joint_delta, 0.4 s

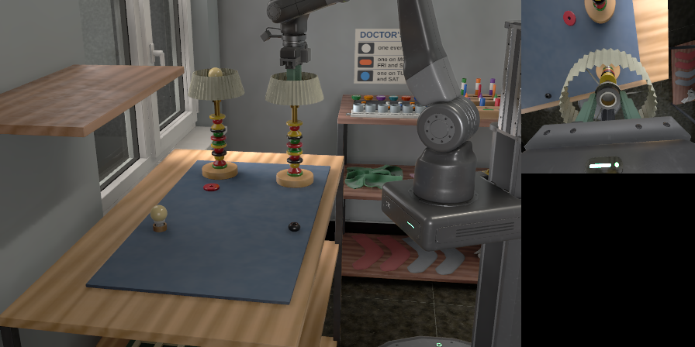R joints 49 27 82 0 71 166, 321 -406 293, 0 0 -100, -57 -82 0, 42. Torso joints 454. Base. Camera 838 1338 699, -22 -91 -34, -97 24 -2

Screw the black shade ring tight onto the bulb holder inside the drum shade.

R500501499500501500512 B500500500
